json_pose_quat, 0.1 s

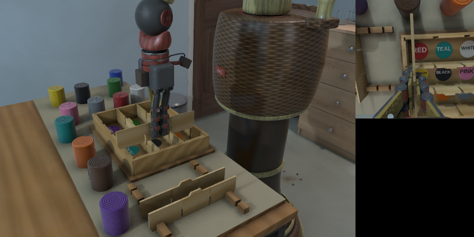R 526 231 879, 0 1 -100, 13 -99 -1, 3. Base. Camera 757 877 1257, -36 -81 -45, -91 41 0
{"arm": {"position": [0.526, 0.231, 0.879], "rotation": [0.003, -0.998, -0.068, -0.002], "gripper": 0.003}, "base": [0.000, 0.000, 0.000]}

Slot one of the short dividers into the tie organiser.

{"arm": {"position": [0.520, 0.178, 0.881], "rotation": [-0.001, -0.998, -0.068, -0.002], "gripper": 0.000}}
